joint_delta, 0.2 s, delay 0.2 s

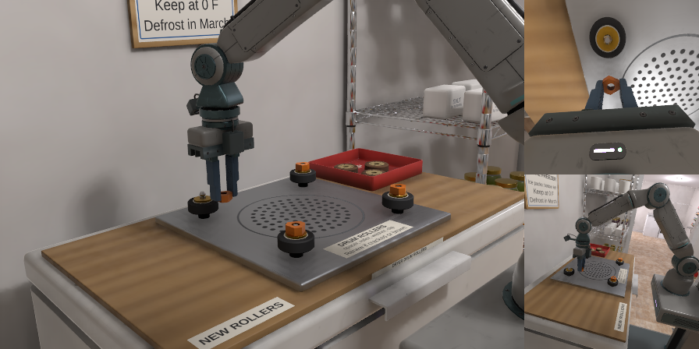R joints -4 35 14 91 -9 56 21, 599 132 92, 1 0 -100, 0 -100 0, 26. Torso joints 489. Camera -137 674 381, 73 -63 -27, -66 -75 -4

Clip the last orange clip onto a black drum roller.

R495583492330497587476474
